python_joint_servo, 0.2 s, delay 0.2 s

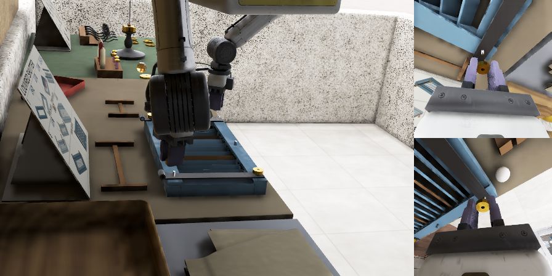R joints 70 33 -125 98 61 -50 -145, 408 -190 893, 0 0 -100, 71 -70 0, 24. L joints -44 13 -26 129 -9 -84 118, 82 149 894, 0 0 -100, -100 0 0, 24. Torso joints 557. Base. Camera -954 761 1412, 77 -53 -36, -53 -84 9
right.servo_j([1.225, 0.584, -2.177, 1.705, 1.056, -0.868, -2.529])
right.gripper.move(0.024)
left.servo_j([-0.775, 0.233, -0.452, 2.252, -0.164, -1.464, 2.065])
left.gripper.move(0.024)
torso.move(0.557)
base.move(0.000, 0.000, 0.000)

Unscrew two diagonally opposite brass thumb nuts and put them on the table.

right.servo_j([1.142, 0.419, -1.960, 1.480, 1.165, -1.011, -1.919])
right.gripper.move(0.014)
left.servo_j([-0.728, 0.657, -0.534, 2.306, 0.056, -1.363, 1.609])
left.gripper.move(0.014)
